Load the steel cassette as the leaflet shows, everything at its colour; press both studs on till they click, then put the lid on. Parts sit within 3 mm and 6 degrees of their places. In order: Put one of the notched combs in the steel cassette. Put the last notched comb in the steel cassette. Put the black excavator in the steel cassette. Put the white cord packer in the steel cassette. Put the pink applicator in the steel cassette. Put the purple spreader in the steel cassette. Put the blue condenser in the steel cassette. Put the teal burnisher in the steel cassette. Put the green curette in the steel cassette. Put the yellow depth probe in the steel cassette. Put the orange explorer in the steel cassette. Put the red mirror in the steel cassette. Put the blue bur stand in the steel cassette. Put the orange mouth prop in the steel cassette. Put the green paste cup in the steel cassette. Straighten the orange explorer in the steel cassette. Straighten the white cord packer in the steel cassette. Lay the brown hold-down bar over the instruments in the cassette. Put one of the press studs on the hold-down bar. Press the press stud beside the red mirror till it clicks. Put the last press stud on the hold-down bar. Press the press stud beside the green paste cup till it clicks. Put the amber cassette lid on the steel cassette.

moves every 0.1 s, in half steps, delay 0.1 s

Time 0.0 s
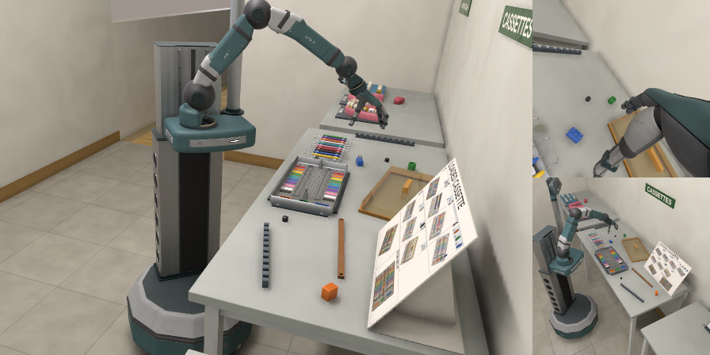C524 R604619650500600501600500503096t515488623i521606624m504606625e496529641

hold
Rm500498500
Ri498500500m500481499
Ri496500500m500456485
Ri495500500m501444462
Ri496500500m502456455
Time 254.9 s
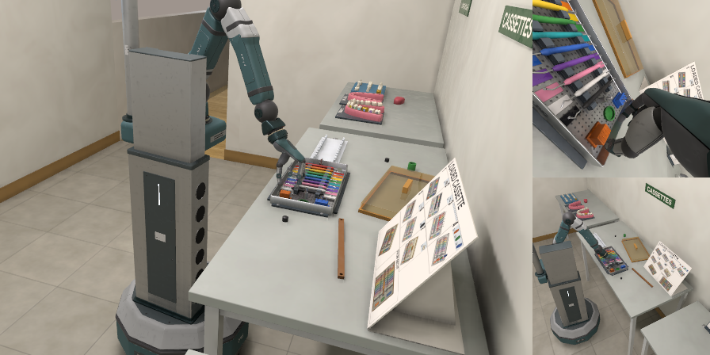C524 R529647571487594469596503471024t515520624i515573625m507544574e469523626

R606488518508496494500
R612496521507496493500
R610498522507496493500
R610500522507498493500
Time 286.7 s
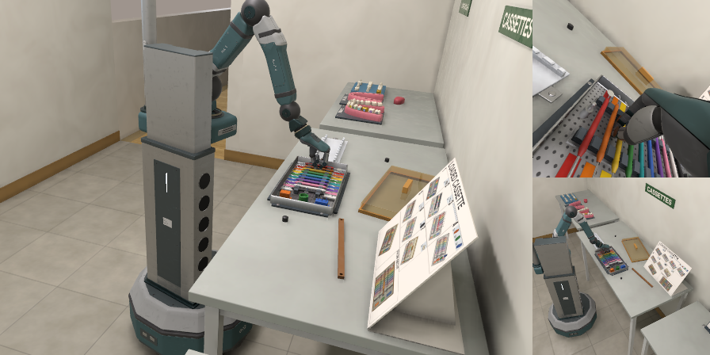C524 R560658628506600497591493459000t514541624i517552626m506544568e494529654

R503498506
R501496504
R500494503t501508497i501492497m500500499
R499494501t501510497i501490497m500500497
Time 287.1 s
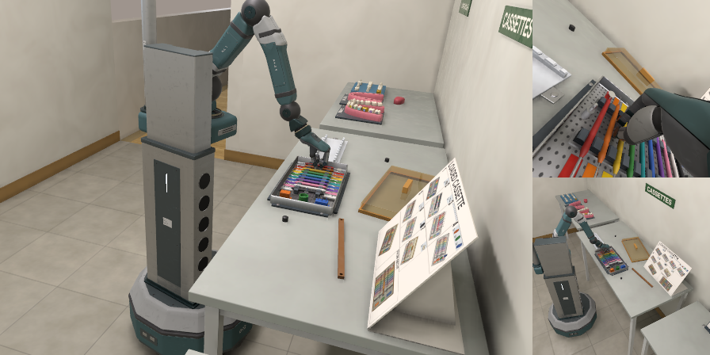C524 R560658628506600497591493459000t514541624i517552626m506544568e494529654

R499494499t502511496i501489496
R499498496i501488496m500500497
R500496494500502500500t503511496m500501498
R499494496m500501498
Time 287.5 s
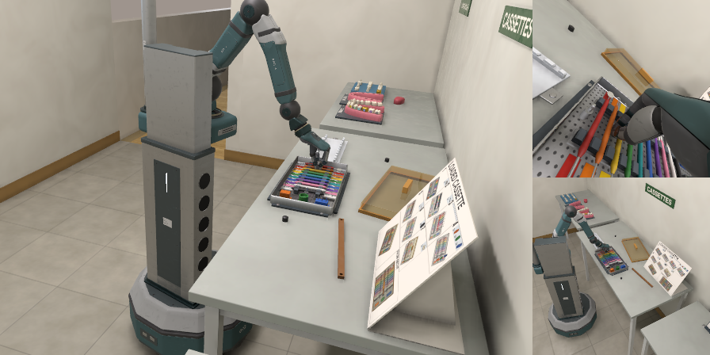C524 R560657628506600497591493459000t514542624i517551626m506544565e493528654

R499488499t503511497i502490496m500501498
R500484500t502510497i501491497
R500480500m500501500
R500478500t502511496i502490496
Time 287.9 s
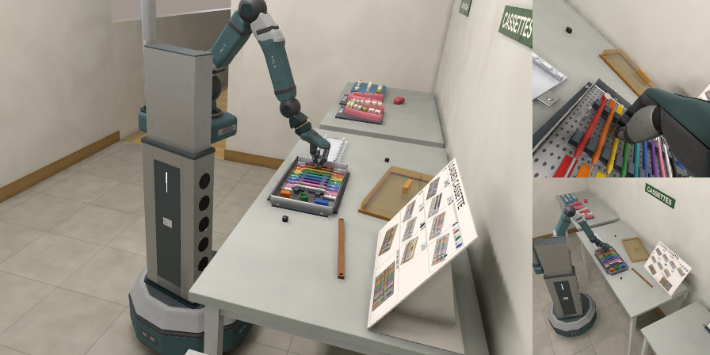C524 R560654627506600497591493459000t514542624i517551626m506545563e491527655

R500482500t502503499i501497499m500500501
Rm500499503
Rm500499503
Rt501504498m500499503
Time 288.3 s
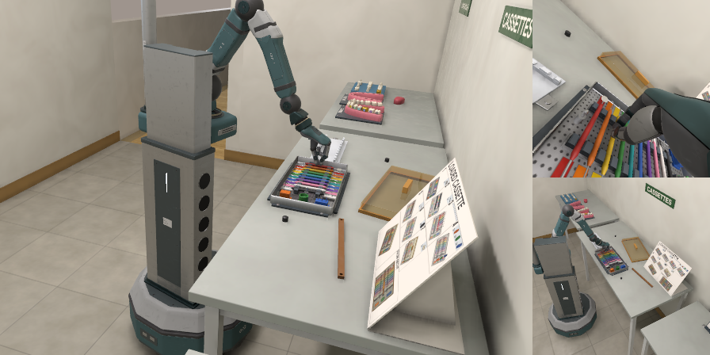C524 R560652627506600497591493459000t514541624i517552626m506545565e488525656

hold
R499492493m500500501
R497480486500504500500m500500501
R493480462500510500500t501503499i501497499
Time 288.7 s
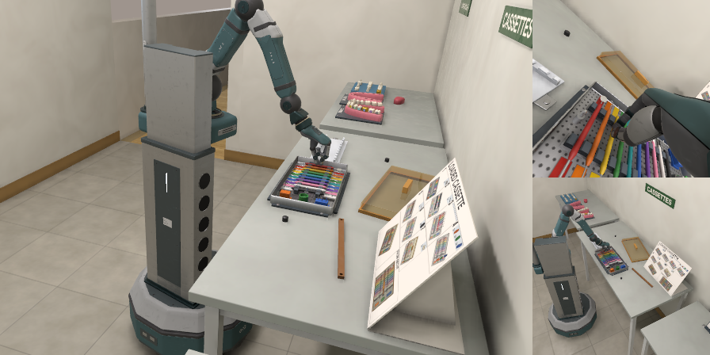C524 R560651627506600497591493458000t514541624i517552626m506544567e488525656

R489490438500514500500
R486500415500518500500
R484500402500522500500
R483500404500520500500
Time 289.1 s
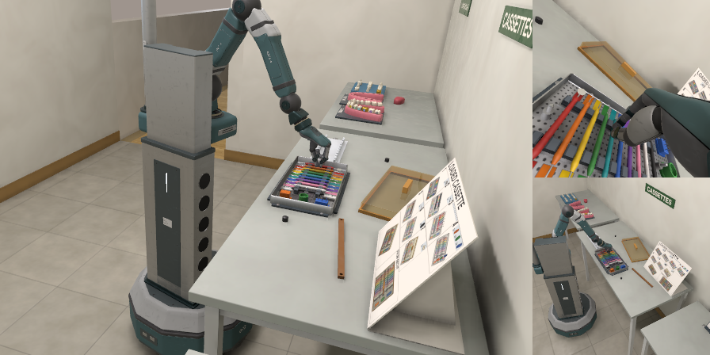C524 R558649613506600497585493448000t514541624i518552626m506544568e486525653

R483500412500518500500
R486500429499514499500
R490498448499510499500
R491500469
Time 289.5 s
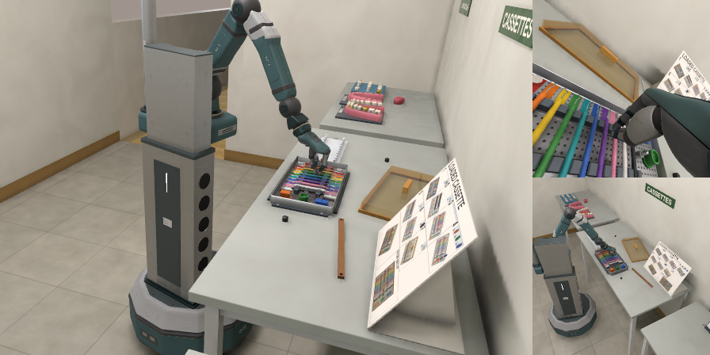C524 R555649597506600496578493438000t514541624i518552626m506544568e486527647

hold
R499500496500500500500
hold
hold
B495500504
